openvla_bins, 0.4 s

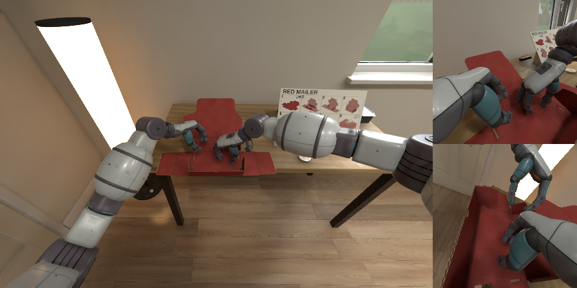R 46 71 817, 0 73 68, -91 -28 30, 37, tips 21 31 153, 30 86 154, 6 89 154. L -71 -3 784, 48 65 59, -35 76 -55, 36, tips 21 -30 153, 30 -86 154, 6 -87 155. Base. Head 0 43. Camera 1411, 0 -73 -68

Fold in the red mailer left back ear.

128 128 128 128 128 128 90 128 128 128 128 128 128 128 128 128 115 104 134 134 159 172 78 128 128 128 128 128 128 128 128 128 128 128 128 128 128
